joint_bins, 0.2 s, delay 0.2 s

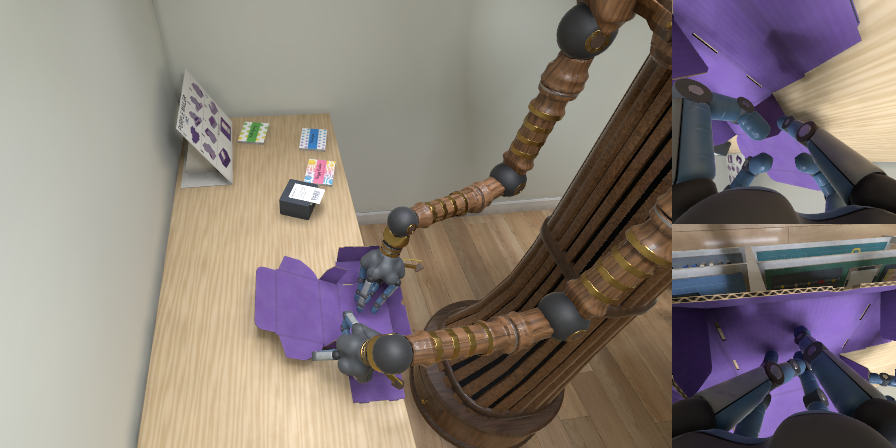R joints 8 1 -30 98 7 -78 -20, 588 -3 29, 28 24 -93, 69 62 37, 0, tips 0 28 160, 29 5 189, -1 37 190, -31 4 190. L joints 8 13 -2 85 29 -87 -93, 699 173 70, 23 -46 -86, 3 88 -47, 15, tips 0 0 179, 35 0 132, 0 -34 132, -34 0 132. Torso joints 560. Base. Camera 846 663 1107, -14 -67 -73, -99 16 5

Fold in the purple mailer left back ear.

128 128 128 128 128 128 128 0 128 128 128 129 128 128 128 128 128 128 128 128 130 136 132 121 134 117 138 20 128 128 128 128 128 128 128 128 128 128 128 128 128 128 128 128
